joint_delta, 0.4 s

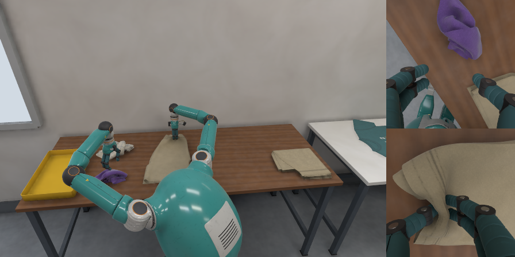R joints 125 96 -90 78 109 -94 -125, 528 -476 860, -7 8 -99, -69 71 10, 4, tips 0 -23 144, 12 -2 145, -12 -1 145. L joints 141 53 -75 89 -68 102 -6, 513 61 975, 1 0 -100, 25 -97 1, 65, tips 0 42 146, 12 -40 147, -12 -40 147. Torso joints 299. Base. Camera -531 646 1877, 53 -67 -52, -78 -62 0

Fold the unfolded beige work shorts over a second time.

R541538534593466465572496t500522491i500483490m500483491 L500500500501500500500499t500500500i500500500m500500500 B500500500
